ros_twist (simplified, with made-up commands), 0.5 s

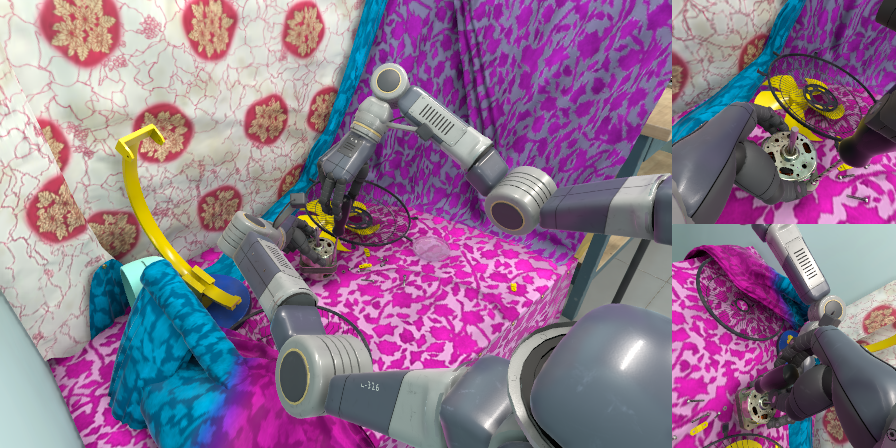R 614 -36 187, 12 9 -99, -15 99 7, 25, tips 15 26 124, 24 66 125, 6 65 125, -10 42 56, -22 42 51. L 675 -16 60, -28 -58 -76, -90 43 0, 68, tips 15 -6 125, 24 -88 125, 7 -89 126, -11 -43 56, -22 -42 51. Camera 73 441 675, 61 -52 -59, -66 -75 -2

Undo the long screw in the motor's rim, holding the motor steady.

right_twist: {linear: {x: 0.000, y: 0.000, z: 0.000}, angular: {x: 0.00, y: 0.00, z: 0.00}}
right_gripper: {position: 0.046}
right_thumb: {thumb_x: 0.000, thumb_y: -0.017, thumb_z: 0.000}
right_index: {index_x: 0.000, index_y: 0.020, index_z: 0.000}
right_middle: {middle_x: 0.000, middle_y: 0.021, middle_z: 0.000}
right_ring: {ring_x: 0.001, ring_y: -0.005, ring_z: 0.015}
right_little: {little_x: 0.001, little_y: -0.005, little_z: 0.009}
left_twist: {linear: {x: 0.000, y: 0.000, z: 0.000}, angular: {x: 0.00, y: 0.00, z: 0.00}}
left_gripper: {position: 0.053}
left_thumb: {thumb_x: 0.000, thumb_y: 0.000, thumb_z: 0.000}
left_index: {index_x: 0.000, index_y: 0.000, index_z: 0.000}
left_middle: {middle_x: 0.000, middle_y: 0.000, middle_z: 0.000}
left_ring: {ring_x: 0.000, ring_y: 0.000, ring_z: 0.000}
left_little: {little_x: 0.000, little_y: 0.000, little_z: 0.000}
